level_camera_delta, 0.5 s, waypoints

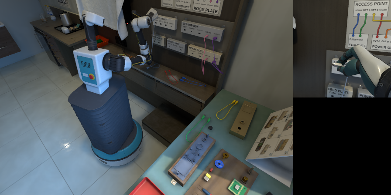R 4 399 1369, -3 54 84, 63 -64 44, 4, tips 15 35 124, 24 53 126, 7 54 126, -10 42 56, -22 42 51. Base. Camera 1643, -5 68 73, 100 7 0

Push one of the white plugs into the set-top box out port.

R496502510499500500496t503524490i497486494m498488494r500499501l500500500 B492491478
